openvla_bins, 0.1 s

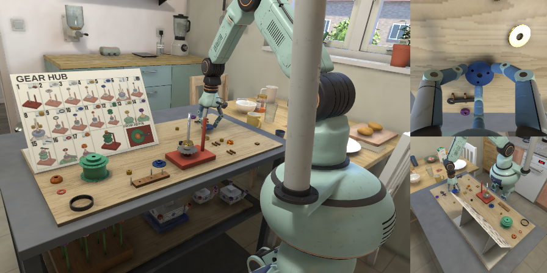R 11 -52 1228, -8 92 39, -98 -1 -19, 49, tips 0 -31 146, 30 17 146, -27 16 146. Base. Camera 466, 8 -92 -39

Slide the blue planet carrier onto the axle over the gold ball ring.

127 122 113 127 138 132 61 128 128 128 128 128 128 128 128 128 128 128 128
